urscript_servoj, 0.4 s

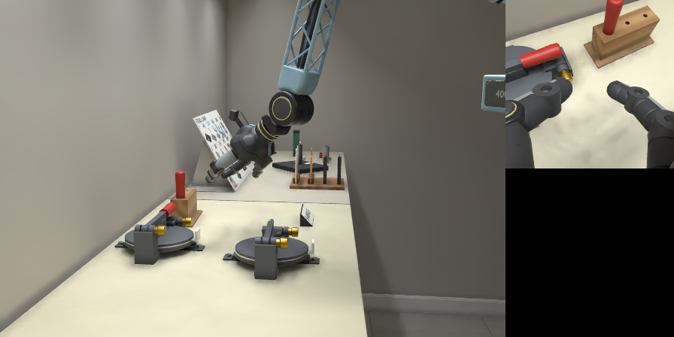R joints 30 55 -4 111 28 -36 85, 676 -492 1069, 43 -63 -65, -82 -57 0, 39, tips 0 -32 176, 30 125 157, 0 30 178, -30 124 157. Torso joints 791. Camera 1141 933 1345, -36 -92 -17, -93 36 0
servoj([0.5153, 0.9590, -0.0668, 1.9346, 0.4860, -0.6218, 1.4822])
rq_move(190)
set_thumb([0.000, -0.032, 0.176])
set_index([0.030, 0.125, 0.157])
set_middle([0.000, 0.030, 0.178])
set_ring([-0.030, 0.124, 0.157])
set_torso([0.791])

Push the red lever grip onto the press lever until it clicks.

servoj([0.6109, 1.0623, -0.0887, 1.6782, 0.4180, -0.4668, 1.4545])
set_ring([-0.030, 0.124, 0.158])
